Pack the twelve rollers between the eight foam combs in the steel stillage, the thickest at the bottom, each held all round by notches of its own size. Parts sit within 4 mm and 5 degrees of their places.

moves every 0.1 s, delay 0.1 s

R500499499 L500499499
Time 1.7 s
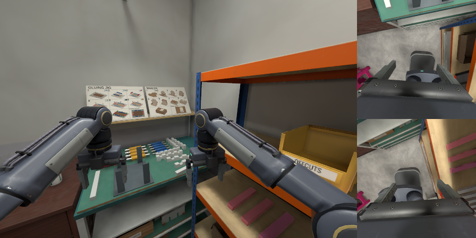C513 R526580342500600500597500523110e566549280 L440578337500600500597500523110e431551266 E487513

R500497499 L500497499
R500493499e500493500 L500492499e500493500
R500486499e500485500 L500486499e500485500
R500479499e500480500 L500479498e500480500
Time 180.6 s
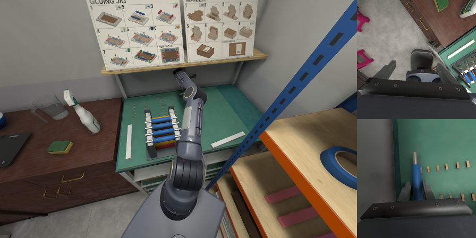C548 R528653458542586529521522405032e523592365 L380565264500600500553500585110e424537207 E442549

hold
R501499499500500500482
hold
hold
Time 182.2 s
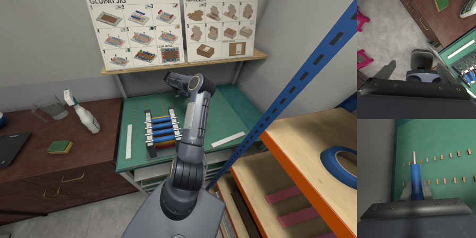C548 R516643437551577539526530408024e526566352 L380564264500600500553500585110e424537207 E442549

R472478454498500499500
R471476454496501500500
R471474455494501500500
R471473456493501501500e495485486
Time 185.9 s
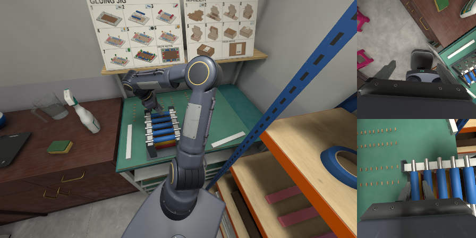C548 R486620367541591510523500403036e524542325 L380564264500600500553500585110e424537208 E442549

R548501487499499506500
R550505486498498507500
R550508485498498507500
R549511485498498507500e486489452
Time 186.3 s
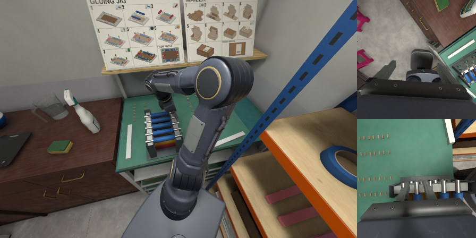C548 R504622363533594509525500403036e524533299 L380564264500600500553500585110e424537208 E442549

R549514485498498506500
R547515485498497506500
R548517484497497507500
R547517483497497506500
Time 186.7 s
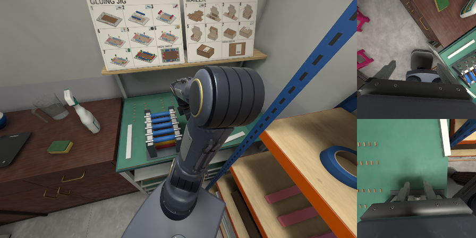C548 R525629357523597507529500404036e520531287 L380565264500600500553500585110e424538208 E442549

R548518483498497506500
R547518483498497506500
R548519483497497506500
R547519484497497506500
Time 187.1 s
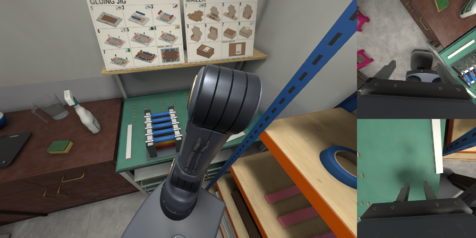C548 R545638350513599504532499405036e520531289 L380565264500600500553500585110e424538208 E442549

R546518485498497506500
R544518485498497506500
R540517486498497505500
R531514489499497503500
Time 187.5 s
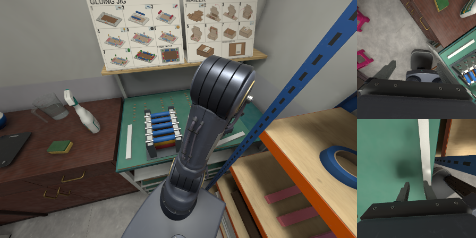C548 R563646344504600501536500407036e523533301 L380565264500600500553500585110e424538208 E442549

R520510492499498502500
R509505495
R504501498
hold
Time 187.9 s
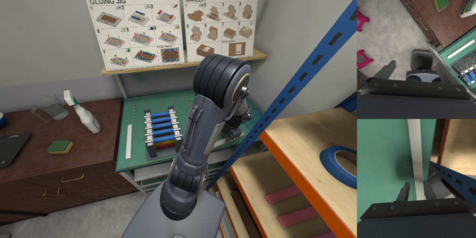C548 R569649342502600500538499407036e525535307 L380565264500600500553500585110e424537208 E442549

hold
hold
R505504497500500501500
R510510495500499502500
R509513496
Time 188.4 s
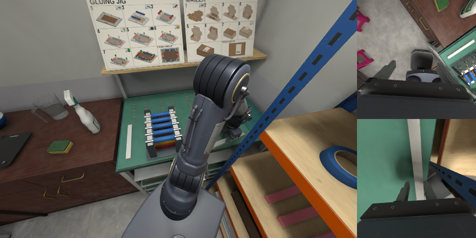C548 R570650342501600500538500407036e526536310 L380565264500600500553500585110e424537208 E442549

R503512498
R500507499
hold
hold
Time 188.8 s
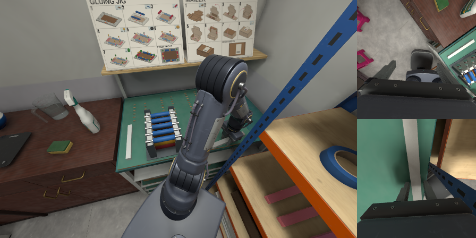C548 R572654341500600500539500408036e527537314 L380565264500600500553500585110e424537208 E442549

R500500499500500500477
hold
hold
hold
hold
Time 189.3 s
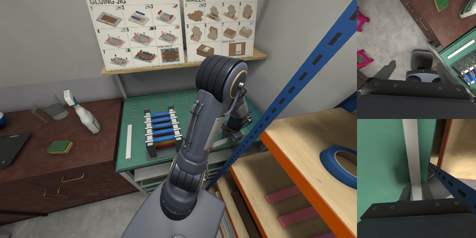C548 R571654341500600500539500408022e527537314 L380565264500600500553500585110e424537208 E442549

hold
R501498499
R501490499
R500481499
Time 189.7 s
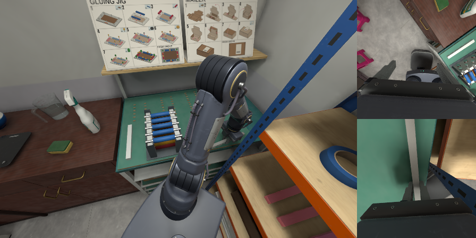C548 R572654341500600500539500408016e527537313 L380565264500600500553500585110e424537208 E442549

R496469500500498500500
R491461501500495500500
R481462501499490501500
R472468502499485501500
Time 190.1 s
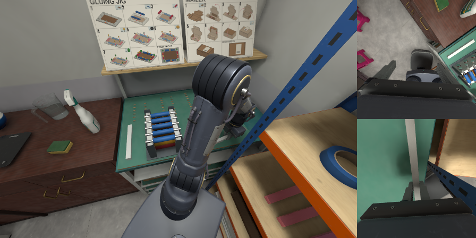C548 R567638342500600499546500411016e522532299 L380565264500600500553500585110e424537208 E442549

R468474503499482500500e490495468
R467481503499481500500
R466485504498481501500
R466487504498481501500
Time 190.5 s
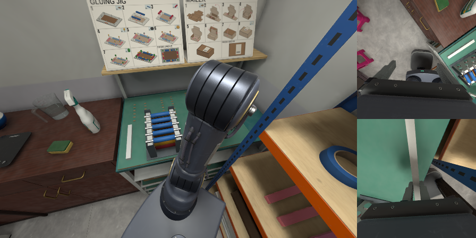C548 R555630343501600498566498425016e520531286 L380565264500600500553500585110e424537208 E442549

R467488503499482501500
R466489503499481502500
R467490503499482502500
R467489504499481501500
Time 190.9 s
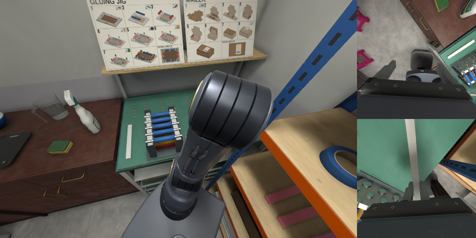C548 R540625345500600496584498446016e521531280 L380565264500600500553500585110e424537208 E442549

R467489504499482501500
R467489504499481502500
R467489503499481502500
R467489502499482502500
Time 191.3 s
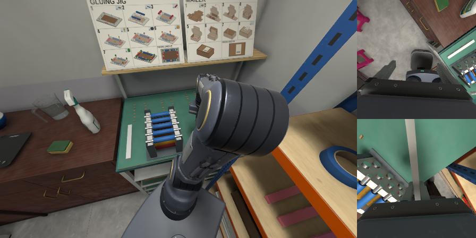C548 R526621347500600494596498471016e524532278 L380565264500600500553500585110e424537208 E442549

R467490502500482501500
R467491502501482501500
R467491501503482501500
R468492500503482502500
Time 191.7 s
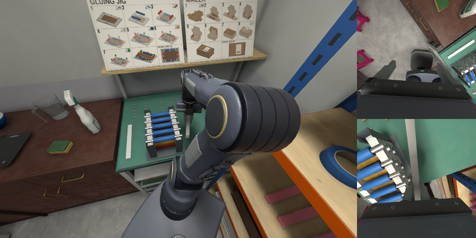C548 R511616348501600495600499498016e527532279 L380565264500600500553500585110e424537208 E442549

R471494500503484501500
R475497500503487501500e501501503
R485502500502492501500
R494505499501496500500
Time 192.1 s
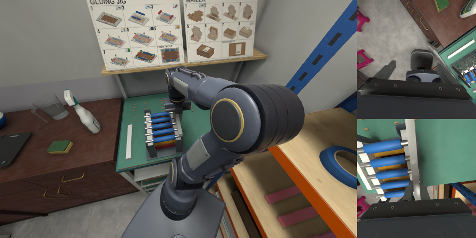C548 R499614348500600499598500520016e529533280 L380565264500600500553500585110e424538208 E442549

R498504499
R500502499
hold
hold
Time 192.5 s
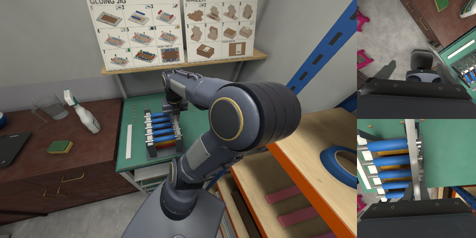C548 R498616348500600500598500522016e529532281 L380565264500600500553500585110e424538208 E442549

hold
R502505500
R502511500500499501500
R502514499
R501514499
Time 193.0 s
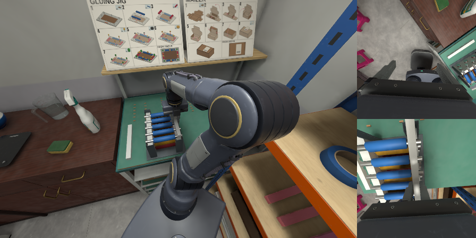C548 R499620348499600500597501523016e529532282 L380565264500600500553500585110e424538208 E442549

R501512499
R501511499500500500519
R501507499
hold
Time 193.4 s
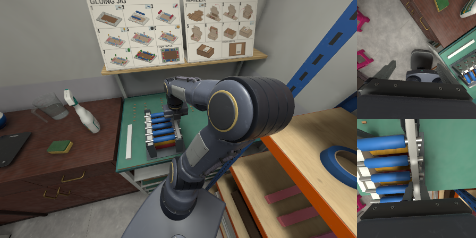C548 R499625348500600499597501523016e528532284 L380565264500600500553500585110e424538208 E442549

hold
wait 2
R500499499
hold
hold
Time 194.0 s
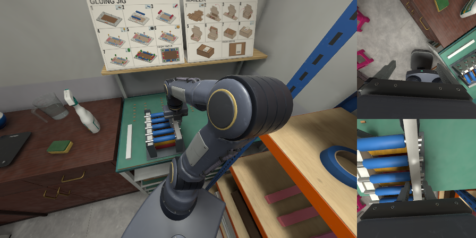C548 R499625348500600500597501523035e528532284 L380565264500600500553500585110e424538208 E442549

hold
R501492499
R500485499
R495483498
R487487496500500499503
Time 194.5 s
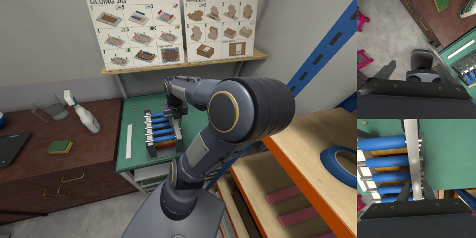C548 R498620348499600500597501523035e529532283 L380564264500600500553500585110e424538208 E442549

R473493493500501498500
R459498491500500497500
R449501488500500497500
R446503487501500498500
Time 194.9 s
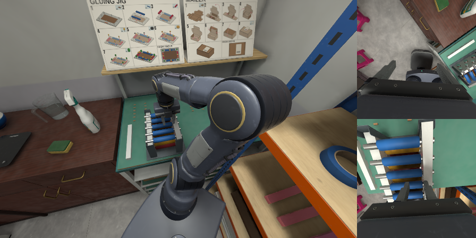C548 R482619345504600500597496522038e529533291 L380564264500600500553500585110e424537208 E442549

R446504486501500499500
R446506486501500499500
R446511487501500499500
R449517489
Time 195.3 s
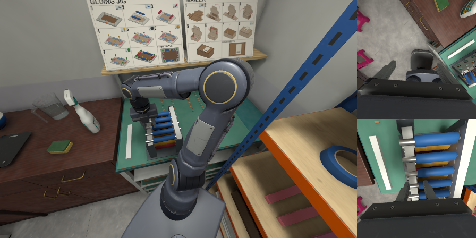C548 R461621340506600501597494523038e524537315 L380565264500600500553500585110e424538208 E442549

R454527491500501501500
R458536493500501503500
R465541496499500504500
R471541498499500504500e470524532
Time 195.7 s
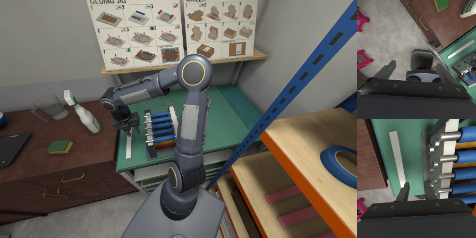C548 R442634336505600501597495522038e510547335 L380565264500600500553500585110e424537208 E442549

R479533500500500503500e478520524
R488522500500500503500
R495510500
R499503500
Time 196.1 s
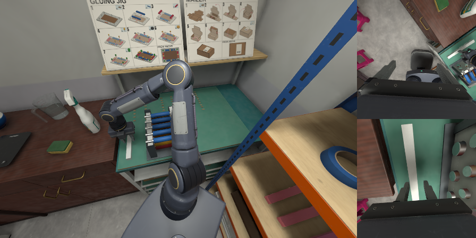C548 R434647336501600500597499522038e503553342 L380565264500600500553500585110e425537207 E442549

R500500500
hold
hold
R498507499
R496514500
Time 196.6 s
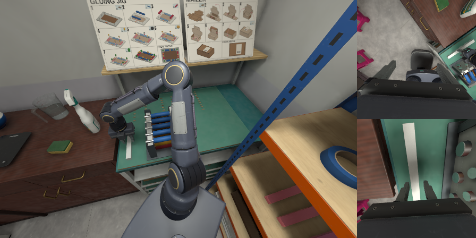C548 R433647336501600500598499522038e502554343 L380565264500600500553500585110e424537208 E442549

R497516500
R499513499500500501500
R501507499
R501502499
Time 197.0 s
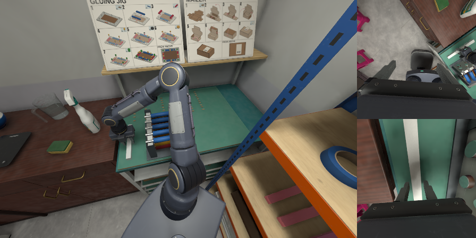C548 R432654336500600500598500522038e499556345 L380565264500600500553500585110e425537208 E442549

hold
R500499499500500500476
hold
hold
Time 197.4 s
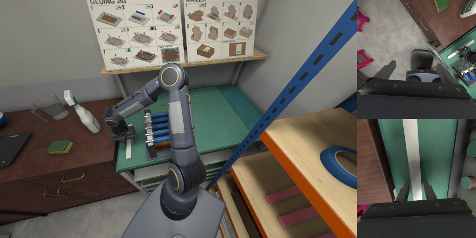C548 R432654336500600500598500522030e499556345 L380565264500600500553500585110e425537208 E442549

hold
hold
hold
R501498499
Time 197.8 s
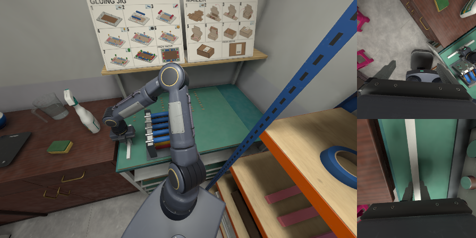C548 R432654336500600500598500522016e499556345 L380565264500600500553500585110e424537208 E442549

R501491499
R501482500
R503469500
R507458500e519485486
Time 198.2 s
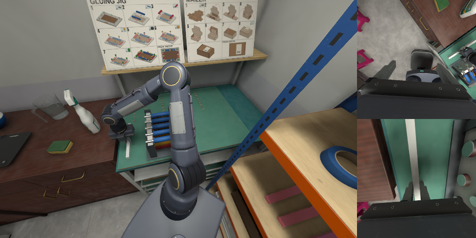C548 R432647337500600500598500522016e502553342 L380565264500600500553500585110e425537207 E442549

R516453501e526482481
R524454502
R532457503
R537462503500500499500
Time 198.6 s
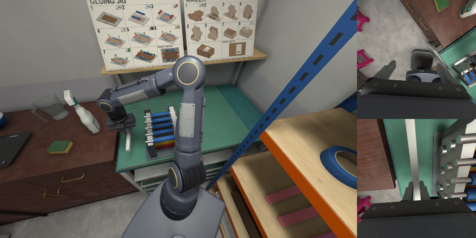C548 R442627338500600500598500522016e516543330 L380565264500600500553500585110e424537208 E442549

R540466504
R542469504
R540480504
R534489503500500500500
